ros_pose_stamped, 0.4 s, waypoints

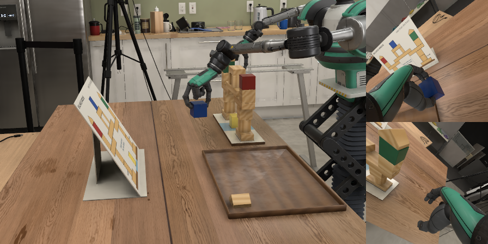R 330 -520 204, -1 0 -100, 100 0 -1, 56, tips 15 11 125, 24 82 126, 6 82 126, -10 40 66, -22 39 60. L 603 61 172, 1 0 -100, -99 -16 -1, 46, tips 15 -16 124, 24 -77 125, 7 -77 125, -10 -41 57, -21 -41 52. Base. Camera 817 1699 580, -9 -96 -28, -99 10 -2
right_pose: {position: {x: 0.3301, y: -0.5196, z: 0.2043}, orientation: {x: -0.708, y: -0.706, z: 0.001, w: 0.004}}
right_gripper: {position: 0.0558}
right_thumb: {thumb_x: 0.0150, thumb_y: 0.0114, thumb_z: 0.1245}
right_index: {index_x: 0.0238, index_y: 0.0822, index_z: 0.1255}
right_middle: {middle_x: 0.0061, middle_y: 0.0822, middle_z: 0.1255}
right_ring: {ring_x: -0.0099, ring_y: 0.0403, ring_z: 0.0659}
right_little: {little_x: -0.0217, little_y: 0.0388, little_z: 0.0596}
left_pose: {position: {x: 0.6029, y: 0.0609, z: 0.1723}, orientation: {x: -0.761, y: 0.649, z: -0.006, w: 0.002}}
left_gripper: {position: 0.0460}
left_thumb: {thumb_x: 0.0152, thumb_y: -0.0156, thumb_z: 0.1244}
left_index: {index_x: 0.0241, index_y: -0.0767, index_z: 0.1254}
left_middle: {middle_x: 0.0065, middle_y: -0.0765, middle_z: 0.1254}
left_ring: {ring_x: -0.0098, ring_y: -0.0411, ring_z: 0.0575}
left_little: {little_x: -0.0215, little_y: -0.0406, little_z: 0.0518}
base: {forward: 0.0000, left: 0.0000, turn_left: 0.000}

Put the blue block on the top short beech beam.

right_pose: {position: {x: 0.3301, y: -0.5191, z: 0.2043}, orientation: {x: -0.707, y: -0.707, z: 0.001, w: 0.002}}
right_gripper: {position: 0.0556}
right_thumb: {thumb_x: 0.0142, thumb_y: 0.0108, thumb_z: 0.1245}
right_index: {index_x: 0.0237, index_y: 0.0817, index_z: 0.1255}
right_middle: {middle_x: 0.0061, middle_y: 0.0821, middle_z: 0.1255}
right_ring: {ring_x: -0.0100, ring_y: 0.0406, ring_z: 0.0652}
right_little: {little_x: -0.0211, little_y: 0.0396, little_z: 0.0587}
left_pose: {position: {x: 0.5512, y: -0.0012, z: 0.2376}, orientation: {x: -0.743, y: 0.669, z: -0.001, w: 0.001}}
left_gripper: {position: 0.0316}
left_thumb: {thumb_x: 0.0161, thumb_y: -0.0308, thumb_z: 0.1223}
left_index: {index_x: 0.0231, index_y: -0.0699, index_z: 0.1245}
left_middle: {middle_x: 0.0061, middle_y: -0.0681, middle_z: 0.1234}
left_ring: {ring_x: -0.0098, ring_y: -0.0421, ring_z: 0.0563}
left_little: {little_x: -0.0212, little_y: -0.0410, little_z: 0.0512}
base: {forward: 0.0002, left: -0.0002, turn_left: 0.000}
